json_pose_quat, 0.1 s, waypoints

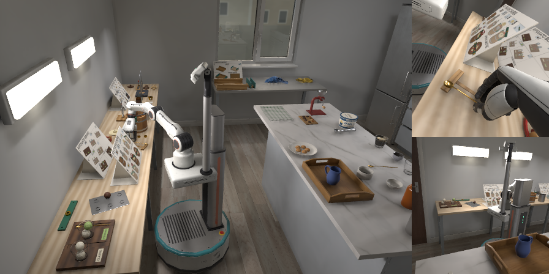R 358 -575 42, -10 -2 -99, 51 86 -7, 11, tips 21 50 177, 29 82 178, 6 83 178, -16 62 160, -25 46 102. Base. Camera 484 1684 1242, -29 -83 -47, -95 32 1
{"arm": {"position": [0.358, -0.575, 0.042], "rotation": [0.046, -0.267, -0.962, 0.022], "gripper": 0.011, "thumb": [0.021, 0.050, 0.177], "index": [0.029, 0.082, 0.178], "middle": [0.006, 0.083, 0.178], "ring": [-0.016, 0.062, 0.160], "little": [-0.025, 0.046, 0.102]}, "base": [0.000, 0.000, 0.000]}

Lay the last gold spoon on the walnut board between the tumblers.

{"arm": {"position": [0.358, -0.575, 0.026], "rotation": [0.044, -0.262, -0.964, 0.024], "gripper": 0.010, "thumb": [0.022, 0.050, 0.176], "little": [-0.024, 0.046, 0.102]}}
